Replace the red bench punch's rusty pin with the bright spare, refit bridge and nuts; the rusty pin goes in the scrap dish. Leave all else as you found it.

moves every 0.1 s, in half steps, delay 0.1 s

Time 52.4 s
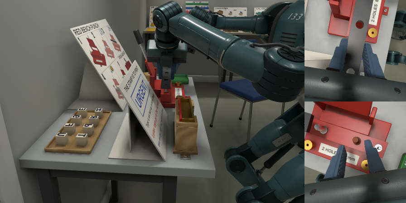C522 R517564484455586477454499589032e568527566 L514558442503587550600500495027e564533364

R487524495
R484528494
R484528494
R489524494
R491518495
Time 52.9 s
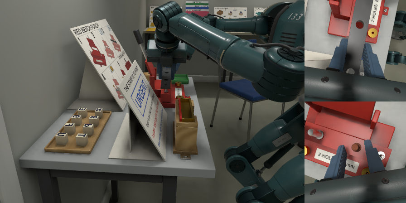C522 R514570483455586477454499589032e567530564 L514558442503587550600500495027e564533364

R495510498
R497506499
hold
hold
R500498500499500498468
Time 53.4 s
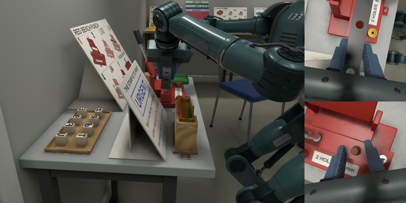C522 R513572482455586477454499589032e566531564 L514558442503587550600500495027e564533364

hold
hold
hold
hold
hold
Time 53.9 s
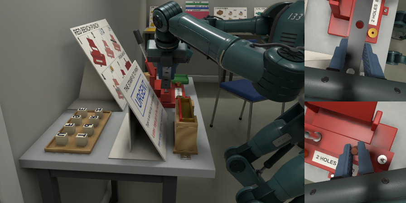C522 R513572482456587477454500589011e566531564 L514558442503587550600500495027e564533364

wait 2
R500496500
R500490500
R500480500
R500472500
R500466500
R501462502
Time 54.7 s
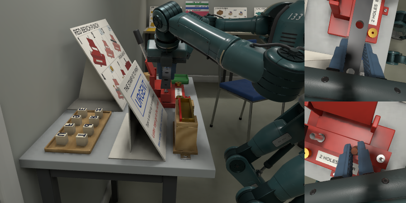C522 R513566482456587477454500589011e566528564 L514558442503587550600500495027e564533364

R502462510
R507466521502500499500
R511478539505504491500
R516488554508508483500e515478524 Le500500500
R521500572512512473500
